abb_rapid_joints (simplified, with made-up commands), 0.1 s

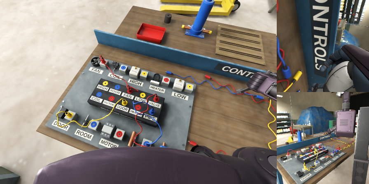R joints 45 78 -76 87 12 -64 48, 408 -606 94, -27 -74 -62, 94 -34 0, 16, tips 12 19 104, 13 59 105, 5 36 63, -8 34 55, -18 33 50. Torso joints 725. Base. Head 0 62. Camera 114 -4 607, 47 0 -88, 0 -100 0
MoveAbsJ [44.7,78.1,-76.5,86.9,12.3,-64.0,48.2], v10, fine, tool0;
g_MoveTo 16.0;
Set_thumb [12.2,19.3,104.5];
Set_index [13.0,59.3,105.2];
Set_middle [4.8,36.3,62.8];
Set_ring [-8.2,34.1,55.0];
Set_little [-18.2,32.9,50.0];
Set_torso [724.9];
Set_base [0.0,0.0,0.0];
Set_head [0.0,62.1];

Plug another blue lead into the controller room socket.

MoveAbsJ [44.0,74.8,-80.0,81.6,9.0,-61.9,52.6], v300, fine, tool0;
g_MoveTo 15.7;
Set_thumb [12.3,19.2,104.4];
Set_index [12.8,59.4,105.2];
Set_middle [5.2,36.4,62.2];
Set_ring [-8.2,33.8,54.3];
Set_little [-17.8,33.0,49.4];
Set_base [-0.1,0.2,0.0];
Set_head [0.1,62.0];
